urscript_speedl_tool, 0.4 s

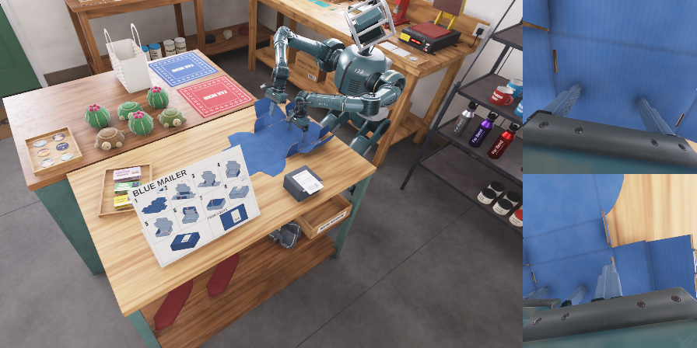R 93 977 1378, -17 96 -24, -65 7 75, 0. L 219 1039 1293, -1 100 -1, -56 0 83, 100. Base. Camera 1054, 3 72 69, 100 -4 0

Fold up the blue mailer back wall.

speedl(in_tool([0.051, -0.001, -0.032, 0.00, 0.00, 0.00]), a=5) # right
rq_move(255) # right
speedl(in_tool([0.000, 0.000, 0.000, 0.00, 0.00, 0.00]), a=5) # left
rq_move(24) # left
set_base([0.000, 0.000, 0.000])
